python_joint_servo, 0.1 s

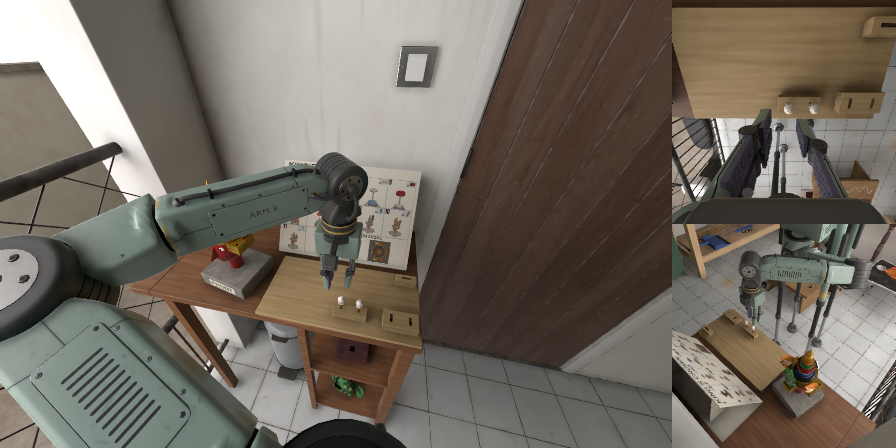R joints -72 109 74 126 -114 -92 -49, 585 30 147, 0 1 -100, -14 -99 0, 30. Torso joints 606. Camera 242 7 568, 79 7 -61, 8 -100 0
arm.servo_j([-1.264, 1.899, 1.289, 2.199, -1.997, -1.598, -0.849])
arm.gripper.move(0.030)
torso.move(0.606)

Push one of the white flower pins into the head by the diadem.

arm.servo_j([-1.252, 1.877, 1.342, 2.240, -1.952, -1.552, -0.882])
